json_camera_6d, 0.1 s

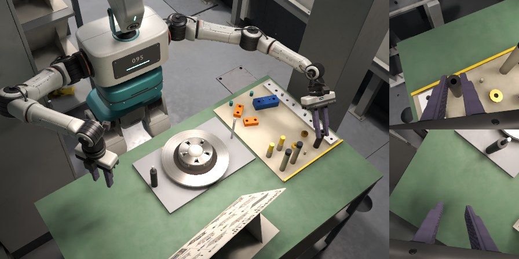R -306 168 1375, -3 61 79, 90 37 -24, 44. L 519 19 1672, 19 95 24, -94 24 -22, 25. Base. Camera 1414, 3 -61 -79
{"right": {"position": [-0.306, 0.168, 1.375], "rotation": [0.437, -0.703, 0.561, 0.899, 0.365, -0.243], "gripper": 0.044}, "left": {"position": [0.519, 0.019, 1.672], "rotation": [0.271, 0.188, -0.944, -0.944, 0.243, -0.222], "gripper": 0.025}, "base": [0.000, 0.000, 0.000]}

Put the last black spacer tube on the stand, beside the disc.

{"right": {"position": [-0.306, 0.168, 1.375], "rotation": [0.437, -0.703, 0.561, 0.899, 0.365, -0.243], "gripper": 0.044}, "left": {"position": [0.520, 0.011, 1.663], "rotation": [0.271, 0.188, -0.944, -0.944, 0.243, -0.223], "gripper": 0.000}, "base": [0.000, 0.000, 0.000]}
